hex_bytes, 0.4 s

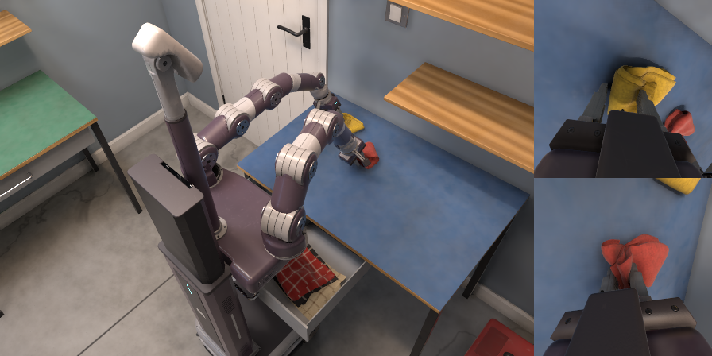R 234 1285 1157, 34 88 33, 63 -47 62, 25. L 168 1281 1380, 37 93 0, 76 -30 -58, 54. Base. Camera 2066, -7 76 65, 100 9 0

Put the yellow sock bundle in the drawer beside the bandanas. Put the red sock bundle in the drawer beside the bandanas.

7FD82A8076698007FDD478008008008008008006D5800800800
